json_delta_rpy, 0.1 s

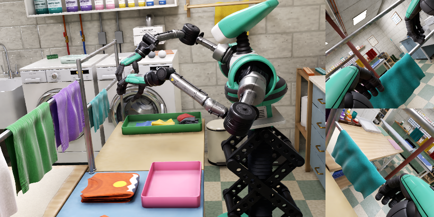R 589 14 295, 15 6 -99, 92 35 16, 39, tips 15 20 124, 21 74 125, 4 74 125, -13 75 122, -28 76 109. L 559 231 283, 50 -26 -82, -74 37 -57, 38, tips 15 -20 124, 21 -74 125, 4 -73 125, -12 -74 122, -27 -76 109. Base. Camera 330 1751 675, 6 -96 -29, -100 -4 -8

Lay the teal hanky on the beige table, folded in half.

{"right": {"position": {"x": 10.4, "y": 5.3, "z": 0.0}, "rotation": {"roll": -0.3, "pitch": 0.3, "yaw": -2.3}}, "left": {"position": {"x": 13.7, "y": 4.1, "z": 2.5}, "rotation": {"roll": -0.3, "pitch": -0.7, "yaw": 1.6}}}
